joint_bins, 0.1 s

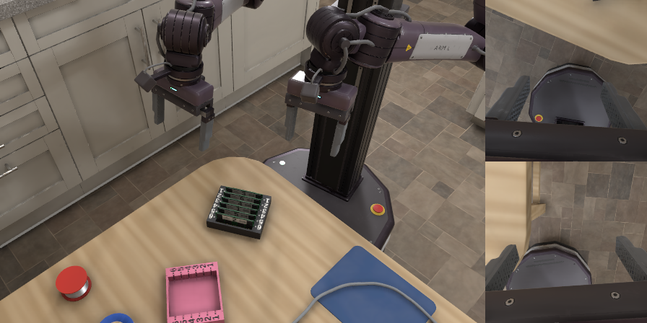R joints -3 4 -14 110 -14 -98 30, 444 -143 59, 17 -4 -98, -5 -100 4, 110. L joints -12 14 -30 126 -6 -102 44, 345 95 84, 17 4 -99, 10 -99 -2, 80. Torso joints 784. Camera 892 326 662, -55 -39 -74, -57 82 -1

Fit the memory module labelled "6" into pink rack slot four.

125 134 130 131 128 136 129 255 146 133 115 118 129 133 146 185 128
